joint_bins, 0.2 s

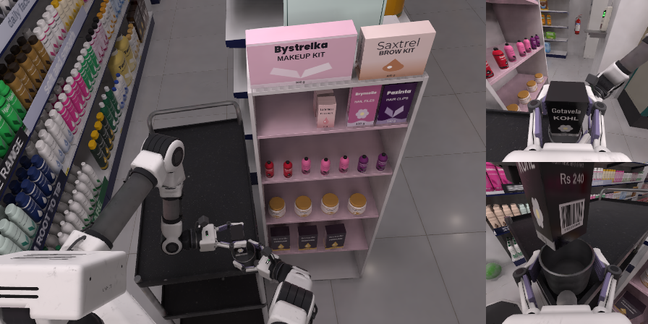R joints 68 -23 42 92 -69 27, 495 207 894, -17 97 -17, 98 17 0, 80. L joints 96 21 122 -56 92 -23, 498 202 1023, 78 -60 -18, -61 -79 0, 53. Torso joints 838. Camera 138 -306 2107, 41 50 -76, 69 -72 -10

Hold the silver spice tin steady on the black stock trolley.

128 128 128 128 128 128 191 123 124 122 131 129 131 108 128
